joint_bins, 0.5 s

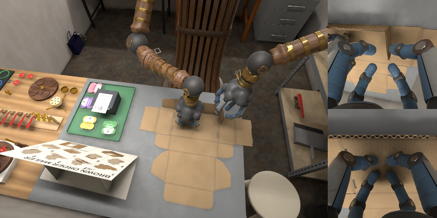R joints 27 37 -73 94 36 -103 6, 625 -28 21, 0 0 -100, 71 71 0, 30, tips 0 -25 178, 25 0 179, 0 24 178, -25 0 178. L joints 45 92 -121 118 67 -49 36, 596 132 108, 17 -21 -96, -67 69 -27, 44, tips 0 33 179, 31 0 179, 0 -31 179, -31 0 179. Torso joints 413. Base. Camera 1058 -45 862, -49 -12 -86, -18 98 -4

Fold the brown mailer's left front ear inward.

124 138 138 127 136 121 126 47 128 129 128 128 128 128 127 129 129 128 128 128 142 121 140 81 207 137 74 65 128 126 128 128 128 128 128 128 128 128 128 128 125 128 128 128
